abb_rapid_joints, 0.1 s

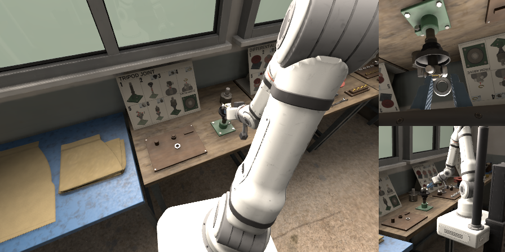R joints 30 16 142 -47 -33 25, 511 -154 1021, 77 2 -64, 1 100 5, 28. Torso joints 548. Camera -2 136 1575, 63 -12 -76, -19 -98 0
MoveAbsJ [29.5,16.1,141.7,-47.0,-32.8,24.6], vmax, fine, tool0;
g_MoveTo 27.9;
Set_torso [548.3];

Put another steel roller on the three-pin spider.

MoveAbsJ [36.9,21.0,136.7,-64.7,-40.5,26.4], vmax, fine, tool0;
g_MoveTo 0.7;
